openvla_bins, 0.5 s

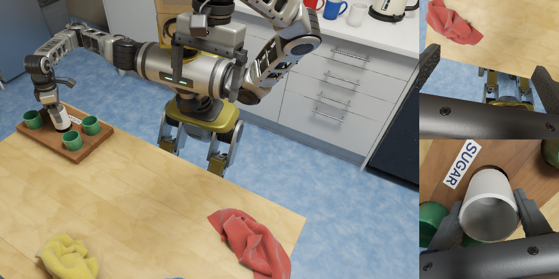R -552 -95 1178, -1 69 72, 32 69 -65, 57. L -10 -102 607, -11 81 58, -88 -35 32, 110. Base. Camera 1691, 1 -69 -72

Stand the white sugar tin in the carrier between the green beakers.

128 133 134 128 128 128 121 128 128 128 128 128 128 255 128 128 128
